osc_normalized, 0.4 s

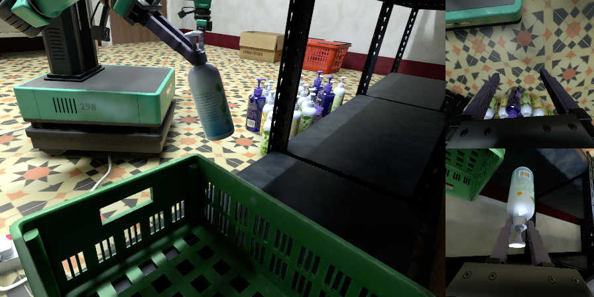R 343 -506 412, 80 -16 -58, 20 98 0, 28. L 329 181 301, 0 0 -100, 0 100 0, 80. Camera 375 -1008 492, 5 88 -47, 100 -3 6

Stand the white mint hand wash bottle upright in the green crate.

[-0.089, -0.234, 0.055, -0.018, -0.044, -0.165, 1.00, 0.000, 0.000, 0.000, 0.000, 0.000, 0.000, -1.00]
